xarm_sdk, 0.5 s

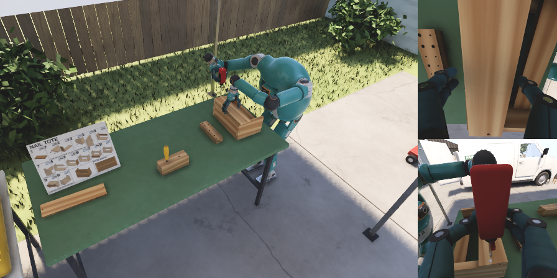R 438 -189 313, 13 97 -21, 99 -13 0, 35, tips 0 -22 143, 12 30 148, -12 30 148. L 454 -31 153, 0 0 -100, -100 4 0, 106, tips 0 63 146, 12 -61 147, -12 -61 147. Base. Camera 1529 1197 1359, -43 -59 -68, -83 55 5
right.set_servo_cartesian([437.6, -189.2, 312.6, -178.8, -77.7, 81.2])
right.set_gripper_position(234)
right.move_thumb(0.0, -21.8, 142.7)
right.move_index(11.5, 29.9, 147.5)
right.move_middle(-11.5, 30.0, 147.7)
left.set_servo_cartesian([453.7, -30.7, 153.2, 179.7, 0.1, -92.2])
left.set_gripper_position(717)
left.move_thumb(0.0, 62.6, 145.9)
left.move_index(11.5, -61.0, 146.7)
left.move_middle(-11.5, -60.8, 146.9)
base.move(0.0, 0.0, 0.0)

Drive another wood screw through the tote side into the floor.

right.set_servo_cartesian([437.4, -189.2, 313.1, -178.9, -77.7, 81.4])
right.set_gripper_position(134)
right.move_thumb(0.0, 15.1, 121.7)
right.move_index(11.5, -6.6, 132.7)
right.move_middle(-11.5, -7.1, 132.7)
left.set_servo_cartesian([455.3, 21.0, 153.1, 179.7, 0.1, -92.2])
left.set_gripper_position(715)
left.move_thumb(0.0, 63.2, 145.3)
left.move_index(11.5, -60.8, 146.6)
left.move_middle(-11.5, -60.7, 147.0)
base.move(0.0, 0.1, 0.0)
